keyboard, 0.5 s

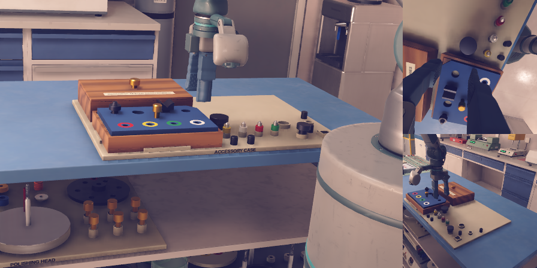R 31 356 1285, 0 100 -1, 35 0 -94, 57. Base. Camera 455, 3 33 94, 100 -8 0

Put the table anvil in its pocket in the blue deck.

> d41 f30 w10
